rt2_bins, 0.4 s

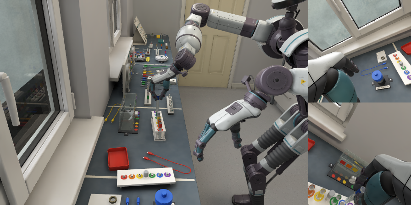R 721 107 178, 4 -4 -100, 100 3 4, 4, tips 21 46 153, 34 71 154, 9 70 155. L 489 674 308, 0 0 -100, -90 -44 0, 119, tips 22 14 152, 30 -130 154, 6 -130 154. Base. Camera 643 1279 777, 8 -88 -48, -99 -11 4

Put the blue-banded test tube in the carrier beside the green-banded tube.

0 128 128 110 128 128 128 255 128 128 128 128 128 128 128 128 128 128 128 128 128 128 128 0 128 128 128 128 128 128 128 128 128 128 128 128
